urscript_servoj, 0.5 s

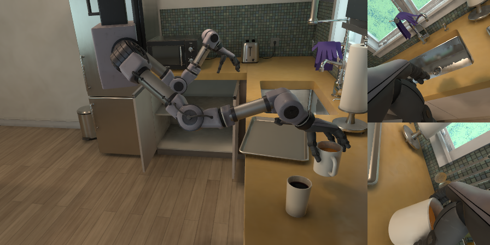R joints 41 35 64 33 -59 -40, 661 -595 1030, 23 -36 -91, 95 30 12, 71, tips 15 6 124, 25 92 125, 5 93 125, -14 86 122, -36 86 110. L joints 39 -9 106 -9 -108 -3, 580 226 1125, 0 0 -100, -100 0 0, 96, tips 15 12 123, 26 -105 124, 5 -106 125, -16 -106 122, -40 -102 103. Torso joints 588. Base. Camera 90 -1323 1528, 12 91 -41, 99 -16 -6
servoj([0.7101, 0.6033, 1.1198, 0.5827, -1.0334, -0.7056]) # right
rq_move(66) # right
set_thumb([0.015, 0.006, 0.124]) # right
set_index([0.025, 0.092, 0.125]) # right
set_middle([0.005, 0.093, 0.125]) # right
set_ring([-0.014, 0.086, 0.122]) # right
set_little([-0.036, 0.086, 0.110]) # right
servoj([0.6826, -0.1561, 1.8566, -0.1645, -1.8905, -0.0461]) # left
rq_move(0) # left
set_thumb([0.015, 0.012, 0.123]) # left
set_index([0.026, -0.105, 0.124]) # left
set_middle([0.005, -0.106, 0.125]) # left
set_ring([-0.016, -0.106, 0.122]) # left
set_little([-0.040, -0.102, 0.103]) # left
set_torso([0.588])
set_base([0.000, 0.000, 0.0000])

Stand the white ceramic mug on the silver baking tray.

servoj([0.6182, 0.4792, 1.3881, 0.5981, -1.1734, -0.7542]) # right
rq_move(105) # right
set_thumb([0.018, 0.042, 0.118]) # right
set_index([0.023, 0.071, 0.124]) # right
set_middle([0.005, 0.083, 0.124]) # right
set_ring([-0.014, 0.083, 0.122]) # right
set_little([-0.037, 0.086, 0.110]) # right
servoj([0.6822, -0.1570, 1.8563, -0.1649, -1.8890, -0.0458]) # left
set_base([0.000, 0.000, -0.0004])
